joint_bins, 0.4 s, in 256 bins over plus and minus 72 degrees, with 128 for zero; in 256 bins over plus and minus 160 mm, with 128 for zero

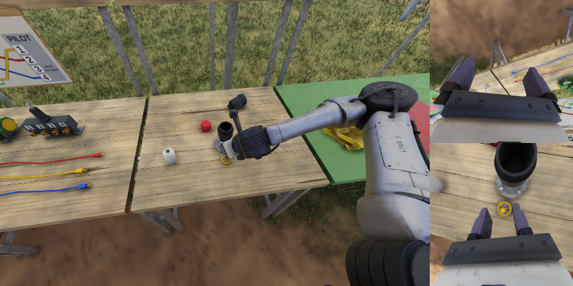R joints 99 68 -111 136 -133 74 86, 454 -309 111, 56 -10 -82, -18 -98 0, 42. L joints 3 124 13 107 127 -90 137, 380 441 385, 5 -2 -100, 90 43 4, 94. Torso joints 297. Base. Head -39 53. Camera 218 -47 589, 47 -38 -79, -63 -78 0

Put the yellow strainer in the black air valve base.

121 126 127 123 121 123 130 113 128 128 128 128 128 128 128 255 128 128 128 128 128 128
